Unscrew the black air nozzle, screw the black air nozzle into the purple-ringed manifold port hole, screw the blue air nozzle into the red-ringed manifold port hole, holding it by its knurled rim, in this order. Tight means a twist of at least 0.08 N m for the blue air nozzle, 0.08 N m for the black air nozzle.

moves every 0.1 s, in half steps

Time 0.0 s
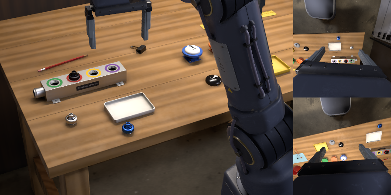C537 R560647526500600500405500467110e633582498 L488641486500600500405500468110e530574420

R503498500 L503498500500500500460
L496506509502504501460
L486516525503512502460
L470530547506522502500
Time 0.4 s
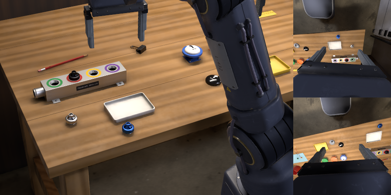C537 R560647526500600500405500467110e633582498 L485644490499600502403500474097e528575422

L457548570509532502460
L450558583509538502468
L448562586510540503500
L448562586512540501500
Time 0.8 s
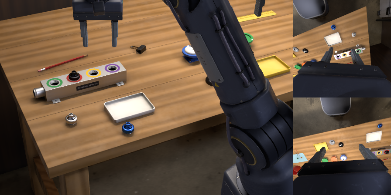C537 R560647526500600500405500467110e633582498 L474657507500600508400500501058e518580437

L449562582513540500500
L450568583513542500500
L453568580511540498500
L454572578511540498500
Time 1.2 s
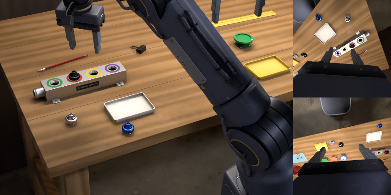C537 R560647526500600500405500467110e633582498 L463672525506599515405501531058e506594453

L456576575511540498500
L460582570511540498500
L463588565511540496500
L473576550508534496500
